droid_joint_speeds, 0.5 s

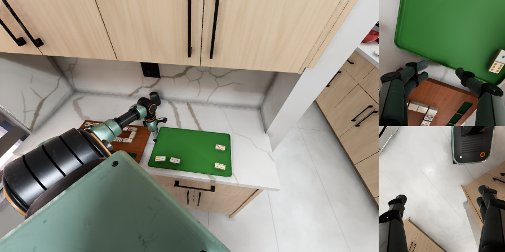R joints -34 7 140 0 -106 -83, 229 -271 119, 0 -10 -99, 5 99 -10, 126, tips 0 -75 146, 12 74 147, -12 74 147. L joints -2 49 79 50 -81 44, 394 551 56, 0 0 -100, -61 -80 0, 50, tips 0 34 146, 12 -33 147, -12 -33 147. Torso joints 945. Base. Head 40 50. Camera 112 53 783, 49 42 -76, 64 -77 0

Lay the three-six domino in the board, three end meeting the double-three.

[0.00, -0.02, 0.01, -0.02, 0.00, -0.02, 0.00, 0.000, 0.000, 0.000, 0.000, 0.000, 0.000, 0.000, 0.000, 0.000, 0.00, 0.00, -0.01, 0.01, 0.01, -0.01, 0.60, 0.000, 0.000, 0.000, 0.000, 0.000, 0.000, 0.000, 0.000, 0.000, 0.000, 0.011, -0.121, -0.576, 0.00, 0.00]
